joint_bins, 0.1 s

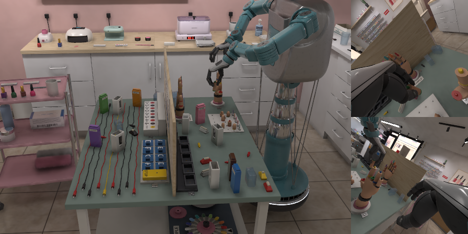R joints 50 75 -90 129 -23 -25 101, 385 -195 207, 28 36 -89, 84 36 41, 58, tips 15 10 124, 21 83 125, 4 83 125. L joints 73 39 -97 117 29 -77 89, 451 130 193, 0 0 -100, -100 -1 0, 11, tips 16 -33 124, 21 -59 125, 4 -59 125. Torso joints 416. Base. Camera 765 1960 921, -5 -89 -45, -100 5 0

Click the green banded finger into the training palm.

129 128 128 128 129 128 127 155 128 128 128 128 128 128 128 128 128 132 118 132 132 134 115 132 0 128 128 128 128 128 128 128 128 128 128 128 128 128
